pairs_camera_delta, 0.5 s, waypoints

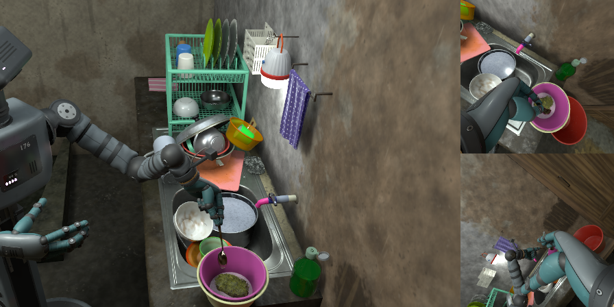R -362 132 948, 47 -51 72, 87 41 -28, 96, tips 15 -12 123, 21 106 124, 4 106 125, -13 107 122, -28 104 102. L -34 184 1197, 27 96 -10, -46 4 -89, 0, tips 16 -42 124, 17 -55 125, 6 -45 63, -10 -43 56, -22 -42 51. Camera 1875, 8 -82 -57

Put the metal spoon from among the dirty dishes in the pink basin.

R: position x=+0 y=+0 z=+0 rotation rx=+0.0 ry=+0.0 rz=+0.0 | L: position x=+1 y=+74 z=+27 thumb thumb_x=+1 thumb_y=-9 thumb_z=-3 index index_x=+1 index_y=+10 index_z=-4 ring ring_x=+0 ring_y=+0 ring_z=+0 little little_x=+0 little_y=+0 little_z=+0
